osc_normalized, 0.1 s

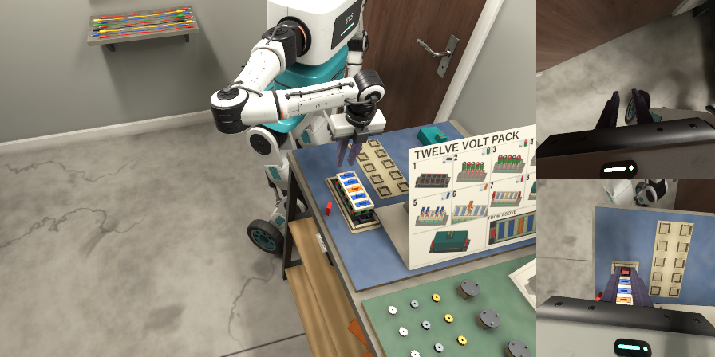R 326 -337 962, -8 9 -99, 73 68 0, 24. L 109 331 369, 0 0 -100, 57 -82 0, 30. Base. Camera 524 -1048 1672, -36 57 -74, 84 54 0

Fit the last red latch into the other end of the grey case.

[0.033, -0.052, 0.018, -0.032, -0.020, -0.196, 0.53, 0.000, 0.000, 0.000, 0.000, 0.000, 0.000, 0.54, 0.000, 0.000, 0.000]
